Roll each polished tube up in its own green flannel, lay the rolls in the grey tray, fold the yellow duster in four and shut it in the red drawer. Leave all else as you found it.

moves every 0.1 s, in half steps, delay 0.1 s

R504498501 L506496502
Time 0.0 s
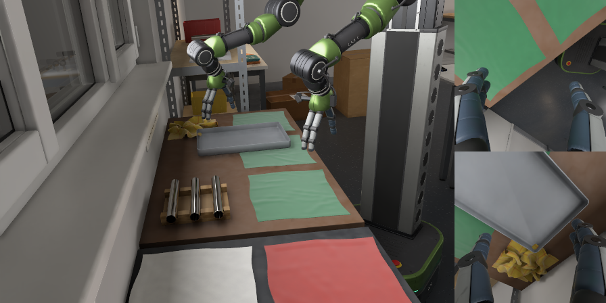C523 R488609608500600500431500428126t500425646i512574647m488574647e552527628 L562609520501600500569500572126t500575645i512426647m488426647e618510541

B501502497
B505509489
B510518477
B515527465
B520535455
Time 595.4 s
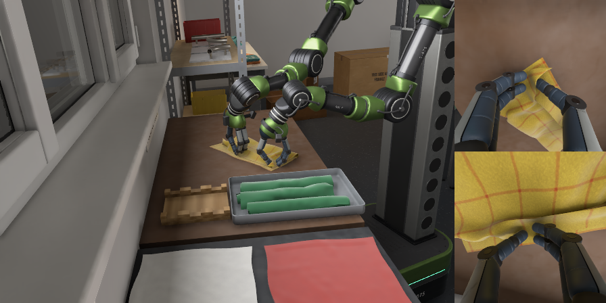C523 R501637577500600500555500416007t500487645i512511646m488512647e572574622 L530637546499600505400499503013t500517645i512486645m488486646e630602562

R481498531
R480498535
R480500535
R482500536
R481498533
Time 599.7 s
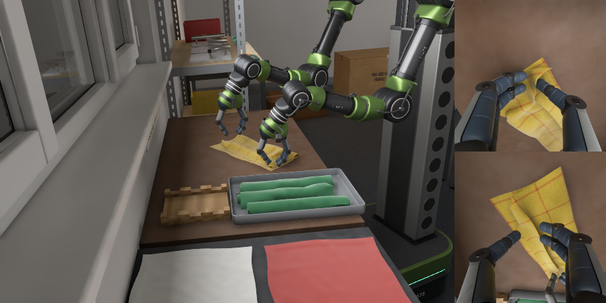C523 R498624591500600500596500527030t500476645i512523646m488523647e583593643 L530637546499600505400499503013t500517645i512486646m488486646e630602562

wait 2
R504498501t500499500 L502500501
R506500502500502500500 L502496501t500502500i500497501m500497500
R507500503500504500500 L502492501t500506500i500493501m500493500
R512500502499506502500 L502486501t500508500i500491501m500491500
R520498503497510501500 L499478502498502499500i500492500m500492500
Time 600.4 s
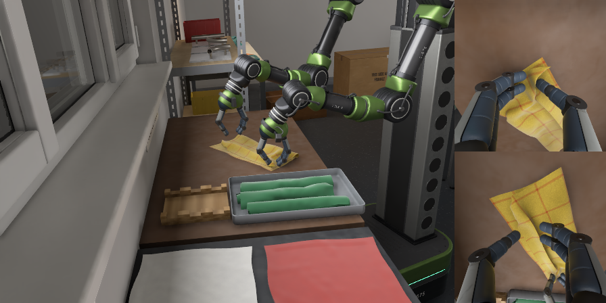C523 R499624591500600500596500527031t500475645i512523646m488523647e584594643 L530637546500600505400500503020t500520645i512483646m488483646e630601562

R528498504496516500500 L496470505496506500500i500495500
R540498507492522499500 L490466509496512500500i500498500
R548498508487528499500 L484464513494520500500
R555500506485534499500 L478464519496526499500
R555502502485538499500 L472468523496534499500
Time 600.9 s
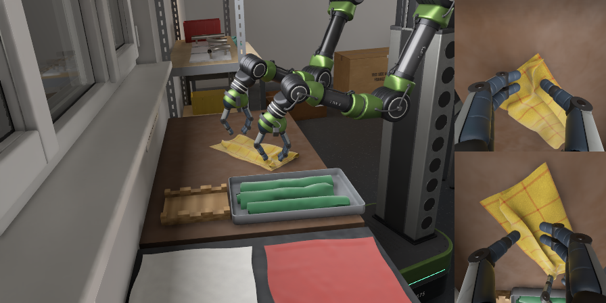C523 R505624591500600495599501514031t500475645i512523646m488523647e589597646 L528631548500600502401500510031t500525645i512477646m488476646e627600562

R550504498490538498500 L468478526498540499500
R543506493494538498500 L467486530501544498500
R536506490498536499500 L466494532503548499500
R533506487498536499500 L464496533505550498500
R529506486500536500500 L463498535505550498500
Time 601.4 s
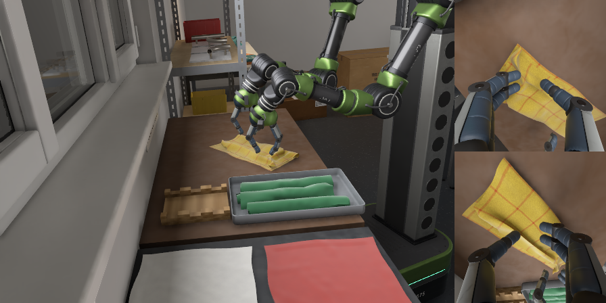C523 R514625590499599490599500489031t500475645i512523646m488523647e595599647 L522628553502600502407501537031t500525645i512477646m488476646e618596561

R529506486500534500500 L463500535505550498500
R529506486500534500500 L465500536505550498500
R529506486500534500500 L465500536505550498500
R529506486500536500500 L465500536505550498500
R530506484500536500500 L463500535505550498500
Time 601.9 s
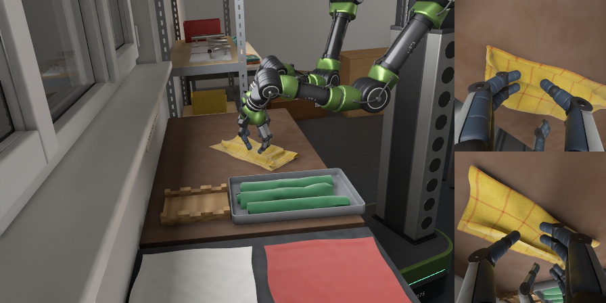C523 R519627588496599490594500466031t500475645i512523646m488523647e597599644 L515628560505600504425502566031t500525645i512477646m488476646e608589560

R529506486500534500500 L463500535503550497500
R529506486500534500500 L463500535503550497500
R527506487500532500500 L468500533503546497500
R524506488500528500500 L471500530505542498500
R519504490500522500500 L479500522504532500500
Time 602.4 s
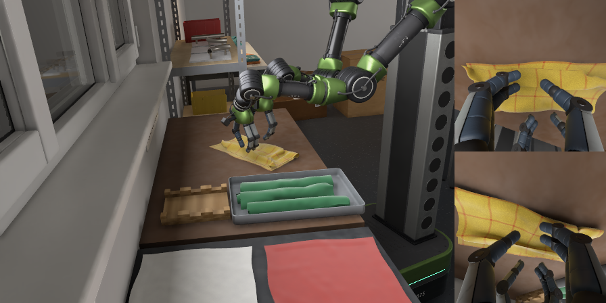C523 R524628585494599491584500446031t500475645i512523646m488523647e598599642 L508629566509600504450501587031t500525645i512477646m488476646e596578561

R514502492500516500500 L485498518503524499500
hold
hold
R504498501
hold
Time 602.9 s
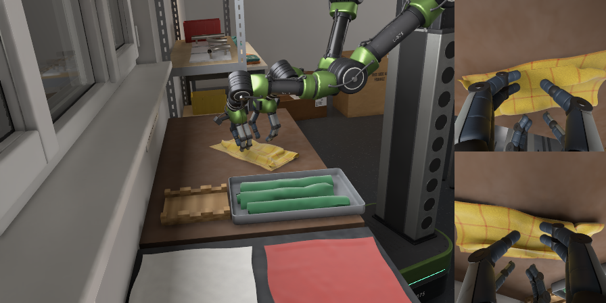C523 R526629583493599492579500439031t500475645i512523646m488523647e598598640 L505629569510599504462500593031t500525645i512477646m488476646e592574561

hold
hold
R502502501 L502502501
R502506501 L502504501
R501510498 L504510501
R501516498501500498500 L504514501
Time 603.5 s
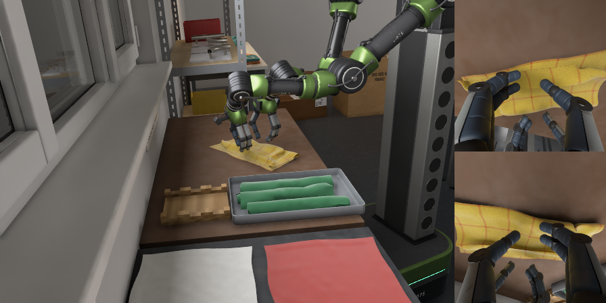C523 R526630583493599492579500439031t500475645i512523646m488523647e598598641 L505630569510599504462500593031t500525645i512477646m488476646e592574561

R501520498 L504520501
R501524498 L503524503
R501526498 L503524503501502503500
R501524498 L503522503
R501518498 L506516502
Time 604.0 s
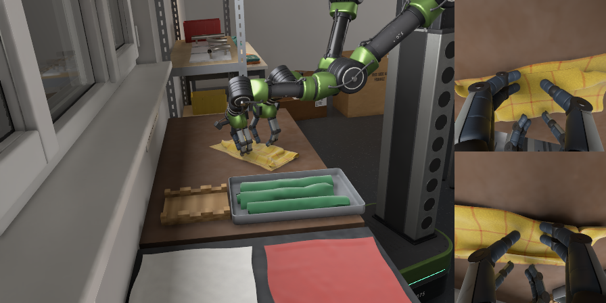C523 R526635583494599492579500439031t500475645i512523646m488523647e598599641 L505635569510599504463500593031t500525645i512477646m488476646e593574561

R503512499 L504512501
hold
R502502501
hold
hold
hold
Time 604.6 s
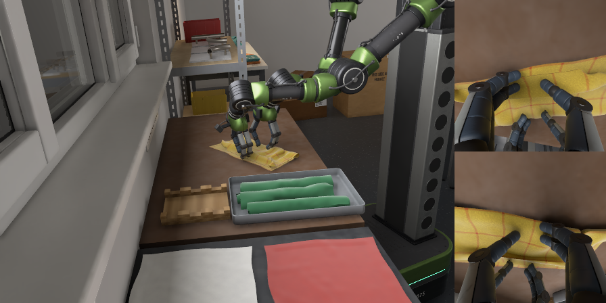C523 R526636583494599492579500439031t500475645i512523646m488523647e598599641 L505636569509599504463499593031t500525645i512477646m488476646e593574561

R502500501
R502504501 L504504501
R502508501 L504510501
R502510501 L504514501
R500510500 L504514501
R500510500 L504514501
R500508500
